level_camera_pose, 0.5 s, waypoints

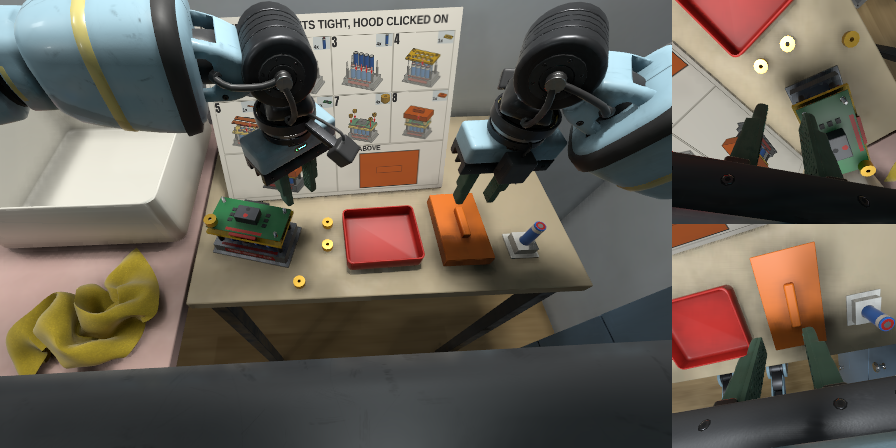R 209 371 289, 0 100 1, 100 0 6, 36. L -57 376 300, 0 100 1, -77 1 -64, 32. Base. Head -3 58. Camera 1296, 0 84 54, 100 0 0
R552593322500600501600500506036 L486594325500600501423501436032 B500500500 E500500

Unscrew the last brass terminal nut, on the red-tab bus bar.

L463594320500600501405499531032
